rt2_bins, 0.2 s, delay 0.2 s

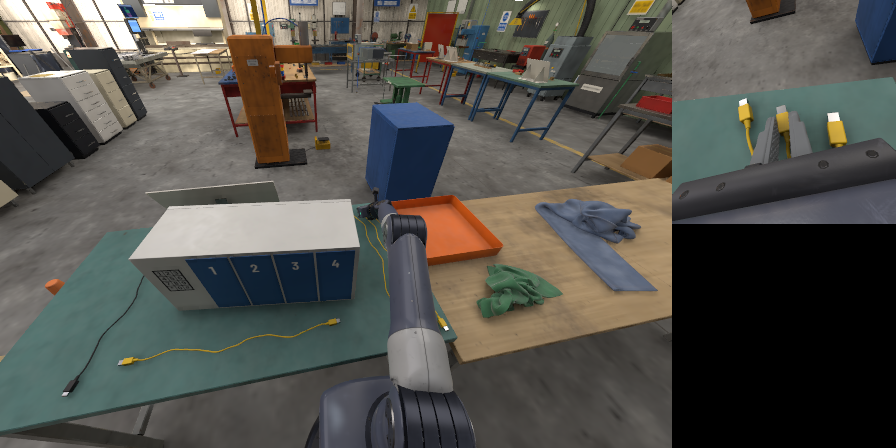R 880 -41 19, 77 26 -58, 32 -95 0, 15. Base. Head -4 42. Camera 26 147 707, 74 -5 -67, -7 -100 0

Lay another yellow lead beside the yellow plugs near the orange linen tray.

0 128 128 128 128 128 128 193 128 128 128 128 128
